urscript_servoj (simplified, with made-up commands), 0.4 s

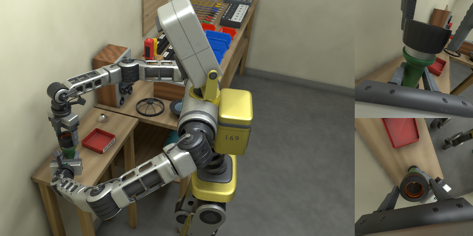R joints 88 -2 -85 49 -95 92 165, 544 18 1017, 0 1 -100, -91 41 1, 78. L joints 66 32 -99 67 4 37 -119, 544 19 930, 23 -95 -23, -97 -24 0, 42. Torso joints 470. Base. Camera 34 1005 1960, 7 -78 -62, -99 -13 4
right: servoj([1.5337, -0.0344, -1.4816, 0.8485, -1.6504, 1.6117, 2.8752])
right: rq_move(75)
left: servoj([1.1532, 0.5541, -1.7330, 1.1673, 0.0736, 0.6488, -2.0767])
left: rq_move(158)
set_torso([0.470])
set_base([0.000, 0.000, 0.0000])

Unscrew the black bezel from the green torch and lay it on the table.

right: servoj([1.5356, -0.0364, -1.4841, 0.8462, -1.6512, 1.6108, 2.8193])
right: rq_move(124)
left: servoj([1.1514, 0.5502, -1.7411, 1.1609, 0.0686, 0.6466, -2.0745])
left: rq_move(181)
set_base([0.000, 0.000, 0.0002])
